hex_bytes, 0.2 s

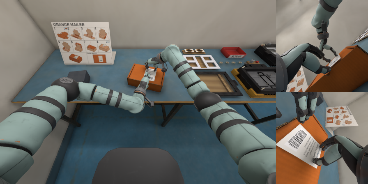R 93 464 513, 8 97 22, -89 -3 45, 40, tips 12 14 105, 19 66 105, 4 66 105. L 59 445 396, 23 60 77, -18 80 -57, 40, tips 13 -13 105, 17 -65 106, 3 -65 106. Base. Head 0 46. Camera 554, 0 83 56, 100 0 0

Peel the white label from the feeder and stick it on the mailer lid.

8008008008008008007B98008008007F18077FF800800800800800800800800800818800800800800800800800800800800800800800800
